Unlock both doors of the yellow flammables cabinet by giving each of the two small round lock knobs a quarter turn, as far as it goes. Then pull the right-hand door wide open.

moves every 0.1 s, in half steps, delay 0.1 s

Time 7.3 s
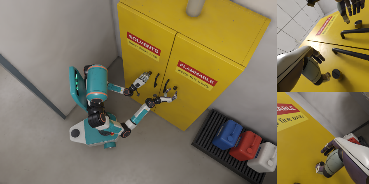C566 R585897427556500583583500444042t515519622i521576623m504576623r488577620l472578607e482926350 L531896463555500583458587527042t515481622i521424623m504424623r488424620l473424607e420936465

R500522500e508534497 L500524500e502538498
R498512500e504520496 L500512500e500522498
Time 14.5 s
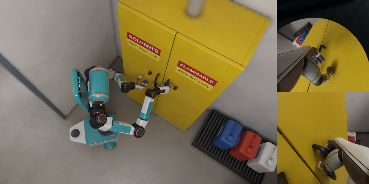C566 R572902448520557579597500475015t515534622i521567623m504561623r488562619l472562608e509909346 L523903460556500583449421535043t515481622i521424623m504424623r487423620l472421607e457928484

Rt500504500i500498500m500496500r500496500l500494499
Rt500504500i500498500m500496500r500496500l500494499
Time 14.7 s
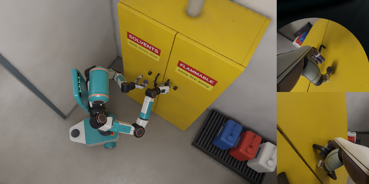C566 R572902448520557579597500475012t515536622i521567623m504560623r488560619l472559608e509909346 L523903460556500583449421535043t515481622i521424623m504424623r487423620l472421607e457928484

R500500500t499504500i500498500m500496500r500495500
Rt499504500i500498500m500496500r500501500l500499500
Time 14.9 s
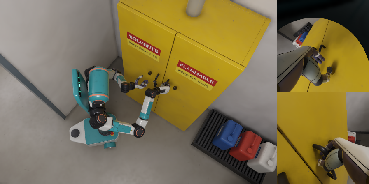C566 R572902448520557579597500475007t516539622i521565623m504556623r487558620l472555607e509909346 L523903460556500583449421535043t515481622i521424623m504424623r487423620l472421607e457928484

Rt500504500i500498500m500496500r500501500l500504501
Rt500503500i500498500m500496500
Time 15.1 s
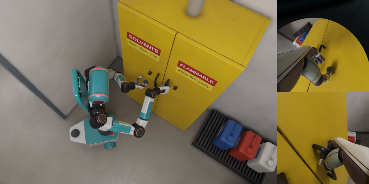C566 R573902448520557580597500475003t515541622i521564623m504554623r487558620l472555607e509909346 L523903460556500583449421535043t515481622i521424623m504424623r487423620l472421607e457928484

Rt500502500i500498500
Ri500497500
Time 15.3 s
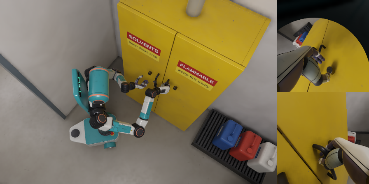C566 R572902448520557580597500475000t515543622i521563623m504552623r487559620l472558608e509909346 L523903460556500583449421535043t515481622i521424623m504424623r487423620l472421607e457928484

hold
Ri500497500
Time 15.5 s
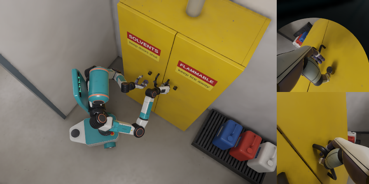C566 R572902448520557580597500475000t515543622i521562623m504552623r487559620l472558608e509909346 L523903460556500583449421535043t515481622i521424623m504424623r487423620l472421607e457928484

Ri500496499
R496498496i500495499
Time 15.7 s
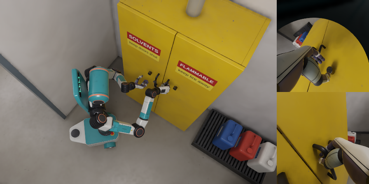C566 R572902448520557580597500475000t515543622i521559622m504552623r487559620l472558608e509909346 L523903460556500583449421535043t515481622i521424623m504424623r487423620l472421607e457928484

R493498489500496500500
R488500477500492500500
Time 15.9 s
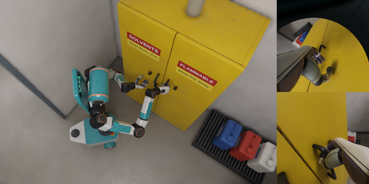C566 R572902447520557580597500476000t515543622i521556621m504552623r487560620l472558608e509909346 L523903460556500583449421535043t515481622i521424623m504424623r487423620l472421607e457928484

R481500462498490500500i500496499
R474498450500484500500t501507497i500497499m500496498r500496499l501499500 L498498498
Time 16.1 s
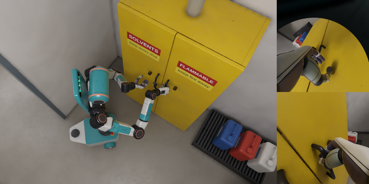C566 R570902444516558580598500480000t515543622i521557622m504554624r487562621l472558608e508909341 L523903460556500583449421535043t515481622i521424623m504424623r487423620l472421607e457928484

R468498433500480500500t502517492i499490497m500491496r501494498l501498500e486490410
R465498419500476500500t504527485i499486495m501488494r501493497e479480394
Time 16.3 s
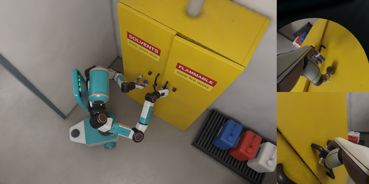C566 R567902437510557581599500487000t515544622i521555621m504553624r487561620l473558608e507908332 L523903460556500583449421535043t515481622i521424623m504424623r487423620l472421607e457928484

R466498409500474500500t504527484i499485494r501493497e470472385
R471498403500472500500t504526485l500499500
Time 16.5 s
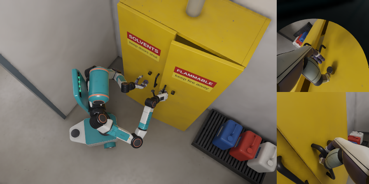C566 R563902427503558582600500497000t515546621i522554621m506552623r487560620l473557607e504906319 L523903460556500583449421535043t515481622i521424623m504424623r487423620l472421607e457928484

R475498399500470500500t504525486
R481498400500470502500m499489494
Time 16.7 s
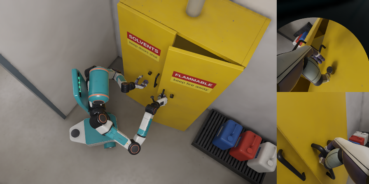C566 R560902416494558581600499508000t516546621i523553621m506552623r487560620l473556607e500901307 L523903460556500583449421535043t515481622i521424623m504424623r487423620l472421607e457928484

R487498398500470502500l500499500
R493498399500472502500
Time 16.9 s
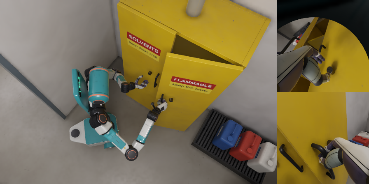C566 R559902405484558580598500519000t516546621i523553621m508551623r487560620l473556607e495894296 L523903460556500583449421535043t515481622i521424623m504424623r487423620l472421607e457928484

R497496397500476500500m497489494
R503496396500482500500r501494498l500499500
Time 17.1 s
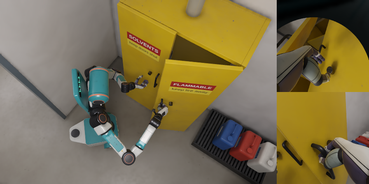C566 R558902397479558579597500526000t516546621i523553621m508551623r487560620l473555607e493892293 L523903460556500583449421535043t515481622i521424623m504424623r487423620l472421607e457928484

R509496398500488502500
R517496399500496502500
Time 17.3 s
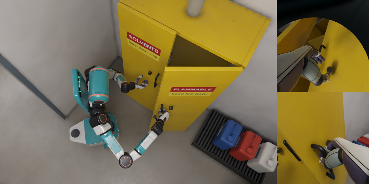C566 R559902383474558577595500532000t516546621i523553621m507551623r488560620l473555607e486887285 L523903460556500583449421535043t515481622i521424623m504424623r487423620l472421607e457928484

R523496402500504500500l500499500
R529496402500512500500
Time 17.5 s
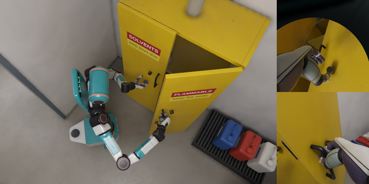C566 R562902372475557578595500531000t516546621i523553621m507551623r488560620l473554607e483885282 L523903460556500583449421535043t515481622i521424623m504424623r487423620l472421607e457928484

R535498403500516500500i497486494
R541500405500518502500l500499500
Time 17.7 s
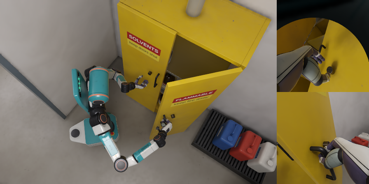C566 R565902364478557579596499527000t516547621i523553621m507551623r488559619l473554607e481884281 L523903460556500583449421535043t515481622i521424623m504424623r487423620l472421607e457928484

R544500410498518502500t503526485m498491496r500496499
R548500412498518500500
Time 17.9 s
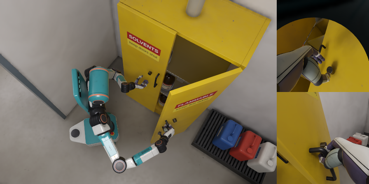C566 R571902352485557581598500519000t516547621i523553621m506551623r488559619l472554607e478882279 L523903460556500583449421535043t515481622i521424623m504424623r487423620l472421607e457928484

R552500414500518500500l501498500e506492501
R558500417500518502500m500490495r500496498
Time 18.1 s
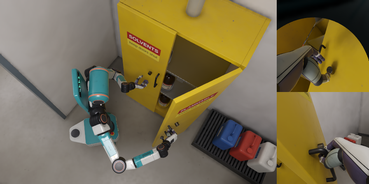C566 R577901342490557582599499512000t515548620i523553621m504550623r488559620l472554607e479882279 L523903460556500583449421535043t515481622i521424623m504424623r487423620l472421607e457928484

R561500419498518502500i497485494r500495498
R565500422498520500500t505525486
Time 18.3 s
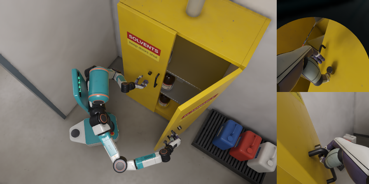C566 R585901334495557582600500506000t515550620i525552620m503550623r487559619l471554607e482882281 L523903460556500583449421535043t515481622i521424623m504424623r487423620l472421607e457928484

R569500424500520500500m502489495
R571500426500520502500t504520489i493489495l503496499
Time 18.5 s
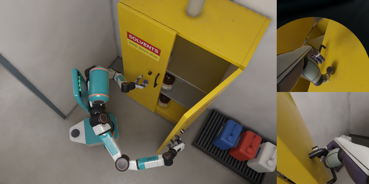C566 R593901327501557582600499500000t516552619i527550620m503548622r487558619l471555607e487884284 L523903460556500583449421535043t515481622i521424623m504424623r487423620l472421607e457928484

R575500428500522502500t503520489
R574500434500520500500i494488495
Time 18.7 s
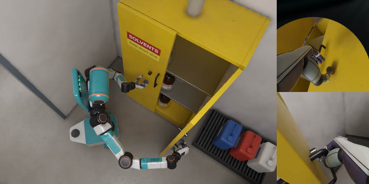C566 R602901320506557582600500493000t515552619i524551620m505548623r487557619l471555607e494883289 L523903460556500583449421535043t515481622i521424623m504424623r487423620l472421607e457928484

R563500445500518500500i496487494 L498498498
R546500454500516502500t502511494i496492496m500495497r500498499l502497499 L496498496
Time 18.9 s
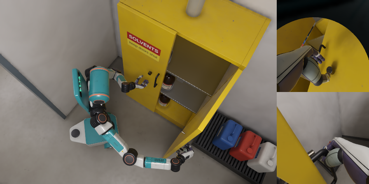C566 R608901316510557581599499489000t516552619i526551620m505548623r487557619l472556607e497883292 L523903460557501582449421535043t515481622i521424623m504424623r487423620l472421607e457928484

R532500459500514502500t499501500i497500500m500499500r500499500l500499500 L494496495
R523500468t500499500i499501500m500500499r500499500l499500500 L496496498
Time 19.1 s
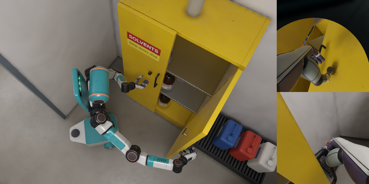C566 R614901313513557581599499484000t515553619i524552620m504549623r487559620l471557608e505879299 L523903459557501582449421535043t515481622i521424623m504424623r487423620l472421607e457928484

R508500477t500498500m500500499r500499499l500499500 L498496500
R499500484i499500500m500500499r500499499l501500500 L498498500
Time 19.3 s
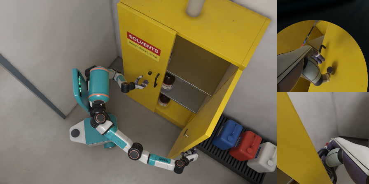C566 R615901312514557581599500483000t516553618i525553621m505550623r487560620l470557608e507878302 L523903460556501583449421535043t515481622i521424623m504424623r487423620l472421607e457928484

Rt500497500m500500499r500500499l501501500
Rt499492501i500504501m500504500r500503499l501504500
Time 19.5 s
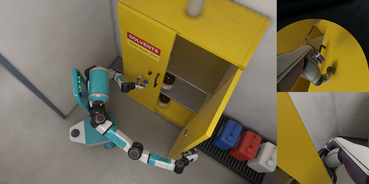C566 R615901312514557581599500483000t516553618i525554621m504550623r487561620l471558608e507878302 L523903460556500583449421535043t515481622i521424623m504424623r487423620l472421607e457928484

Rt498482503i499509502m500509500r501505499l500506500
Rt498473503i498513502m500511499r501507499l501508500
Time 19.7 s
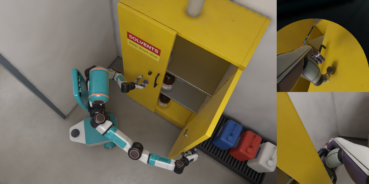C566 R615902311514557581598500483000t515552617i525555621m504551622r487563619l471560608e507878302 L523903460556500583449421535043t515481622i521424623m504424623r487423620l472421607e457928484

Rt498472503i498513502m500513498r501510499l500509500
Rt500483501i498510501m500518499r500514500l501509500
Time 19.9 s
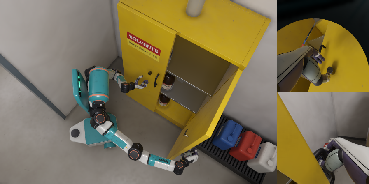C566 R615902310515557581598500482020t514529621i523566623m504562622r488569619l471566608e507878301 L523903459556500583449421535043t515481622i521424623m504424623r487423620l472421607e457928484

Rt501494501i499505500m499510501r500509501l501507500 L500498502
Rm499504502r500503501l501503500
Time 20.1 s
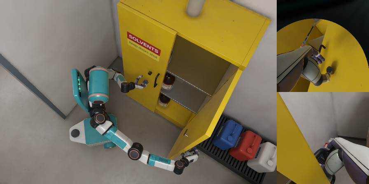C566 R615902310515557581598500482033t514523621i522570624m504571622r488576619l472571608e507878301 L522903460556500583449421535043t515481622i521424623m504424623r487423620l472421607e456928484

Rt501502501i499500500m500498501
Rt501502500i499499499r500497500
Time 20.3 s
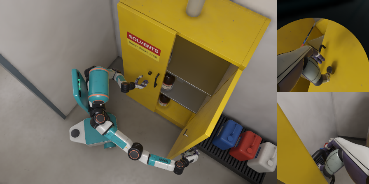C566 R615902310515557581598500482033t514523622i522571623m504571623r488577619l472573608e507878301 L523903460556500583449421535043t515481622i521424623m504424623r487423620l472421607e456928484

R499498492500502500500i499499500r500497500
R499498484500504500500m500499500r500497500
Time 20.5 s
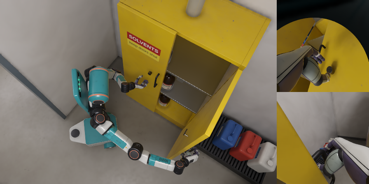C566 R615902309515557580598500481031t515524622i521570623m504571623r488575619l472572608e507877301 L523903460556500583449421535043t515481622i521424623m504424623r487423620l472421607e457928484

R497498472500508500500t500501500r500497500
R493498461500510500500r500497500 L498500500
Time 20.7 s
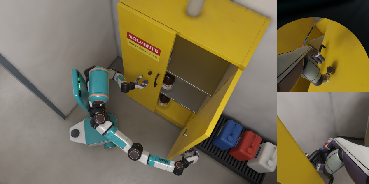C566 R615901307517557580598500480031t515525622i521570623m504570623r488574619l472572608e507877301 L523903460556500583449421535043t515481622i521424623m504424623r487423620l472421607e457928484

R485500444500514500500r500497500
R474500431500518500500t500498500i500502500m500502500r499500500l500502500
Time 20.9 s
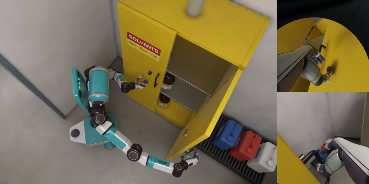C566 R614902301521557579596500474030t515525622i521570623m504570623r488572619l472572608e504878298 L523903460556500583449421535043t515481622i521424623m504424623r487423620l472421607e457928484

R457498424500522500500t500494500i500505500m500506500r500504500l500505499e426512431
R443498425500526498500t500491500i500508500m500509500r500508500l500509499
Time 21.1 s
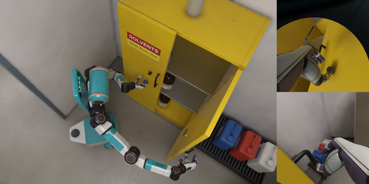C566 R611902294526558578595500468032t515524622i521571623m504571623r487572619l472573608e501879295 L523903460556500583449421535043t515481622i521424623m504424623r487423620l472421607e457928484

R430500431500526500500t500489500i500510500m500510500r500510500l500509498
R429498443500524500500t500490500i500510500m500510500r500510500l500509498
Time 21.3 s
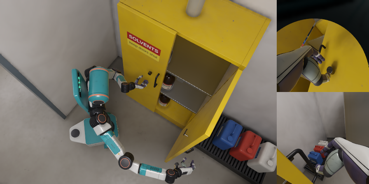C566 R603902284536558573590500456047t515517622i521578623m504579623r488579620l472580607e485879281 L523903460556500583449421535043t515481622i521424623m504424623r487423620l472421607e457928484

R437498458500520500500
R452498474502516500500l500504499
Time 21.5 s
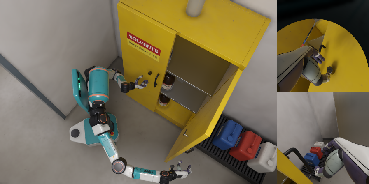C566 R596902279542558570586500449058t515512622i521584623m504584623r488584620l472585606e475875275 L523903460556500583449421535043t515481622i521424623m504424623r487423620l472421607e457928484

R475498488
hold
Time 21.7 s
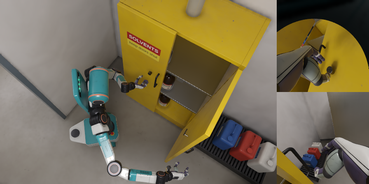C566 R593901277544557569584500446059t515511622i521585623m504585623r488585620l472586605e471873273 L523903460556500583449421535043t515481622i521424623m504424623r487423620l472421607e457928484

hold
hold
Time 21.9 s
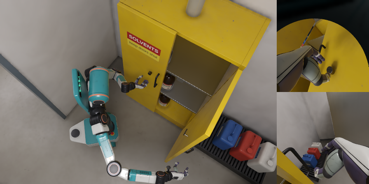C566 R593902277544557569584500446060t515511622i521585623m504585623r488585620l472587605e471872272 L523903460556500583449421535043t515481622i521424623m504424623r487423620l472421607e457928484

R498498500 L498498500
R498500500
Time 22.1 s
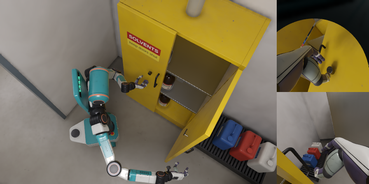C566 R593901277544557569584500446060t515511622i521585623m504585623r488585620l472587605e471872272 L523903460556500583449421535043t515481622i521424623m504424623r487423620l472421607e457928484

L505498486500508496500e491512487
L513496465497518490500e480522476
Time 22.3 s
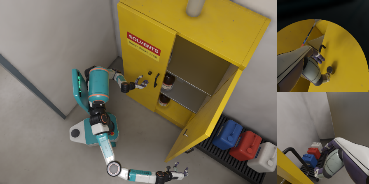C566 R593902277544557569584500446060t515511622i521585623m504585623r488585620l472587605e471872272 L523903459557500582449421535043t515481622i521424623m504424623r487423620l472421607e457928484

L516496451495526484500e479518484
L519494447496528482500e484508501
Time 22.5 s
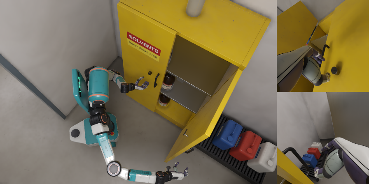C566 R593902277544557569584500446060t515511622i521585623m504585623r488585620l472587605e471872272 L526902453566497576448426542042t515481622i521424623m504424623r487423620l472421607e454931481

L519496449497528484500
L519496449497530484500
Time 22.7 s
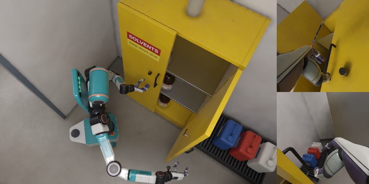C566 R593902277544557569584500446060t515511622i521585623m504585623r488585620l472587605e471872272 L528901448571495570448429547042t515481622i521424623m504424623r487423620l472421607e453931481

L519496449495530484500
L521496450495528484500
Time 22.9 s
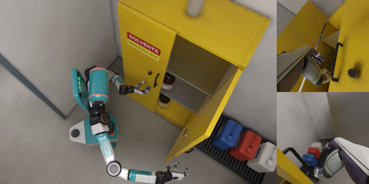C566 R593902277544557569584500446060t515511622i521585623m504585623r488585620l472587605e471872272 L531901441579490560450433555042t515481622i521424623m504424623r487423620l472421607e452931483

L515498463497522488500
L506498482
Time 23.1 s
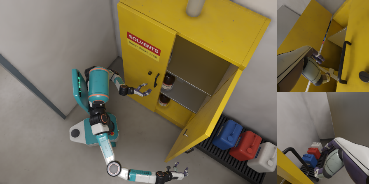C566 R593902277544557569584500446060t515511622i521585623m504585623r488585620l472587605e471872272 L533900436583487553451437560043t515481622i521424623m504424623r487423620l472421607e451931484

hold
hold
